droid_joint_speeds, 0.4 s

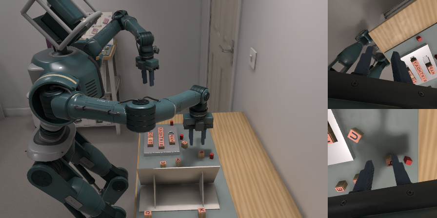R joints 93 29 -101 80 -86 82 -40, 533 -147 73, -1 0 -100, 100 1 -1, 35. L joints 126 52 -113 127 -69 83 112, 346 190 194, 1 0 -100, 69 -73 1, 36. Torso joints 342. Base. Camera 373 -1108 751, 3 88 -48, 100 -5 -3

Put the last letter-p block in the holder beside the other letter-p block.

[-0.03, -0.01, 0.01, -0.18, 0.01, 0.00, -0.18, 0.68, 0.00, 0.00, 0.00, 0.00, 0.00, 0.00, 0.00, 0.67, 0.000, 0.000, 0.000, 0.000]
